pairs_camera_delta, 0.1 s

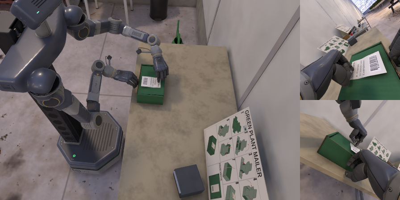R -103 -103 1354, 41 54 74, 91 -15 -40, 16, tips 15 32 124, 21 62 125, 4 62 125, -13 63 121, -28 65 109. L 54 -111 1303, 9 85 51, -23 -48 85, 0, tips 21 -44 80, 18 -43 123, 6 -43 75, -10 -40 66, -22 -39 59. Base. Camera 1119, 1 -55 -83

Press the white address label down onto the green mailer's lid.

R: position x=+2 y=+0 z=+1 rotation rx=+0.0 ry=+0.0 rz=+0.1 thumb thumb_x=+0 thumb_y=+0 thumb_z=+0 index index_x=+0 index_y=+0 index_z=+0 little little_x=+0 little_y=+0 little_z=+0 | L: position x=+2 y=+4 z=+11 rotation rx=+1.0 ry=+0.0 rz=+0.1 thumb thumb_x=+0 thumb_y=+0 thumb_z=+0 index index_x=+2 index_y=+8 index_z=-4 middle middle_x=+0 middle_y=+0 middle_z=+0 ring ring_x=+0 ring_y=+0 ring_z=+0 little little_x=+0 little_y=+0 little_z=+0
